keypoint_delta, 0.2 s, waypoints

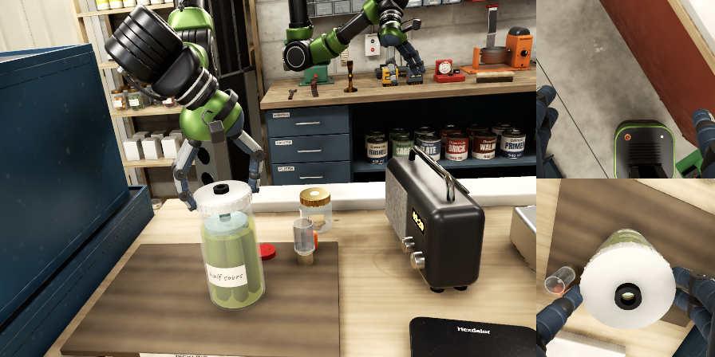R -95 261 589, 0 100 0, -95 0 -30, 81, tips 0 -48 145, 12 50 147, -12 50 146. L 374 234 1231, 28 92 -27, -70 0 -72, 126, tips 0 75 145, 12 -74 147, -12 -74 147. Base. Camera 1367, -4 39 92, 100 10 0

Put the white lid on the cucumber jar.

R500515499487501496515501505t500535493i500471497m500469497 L500500500 B500500500
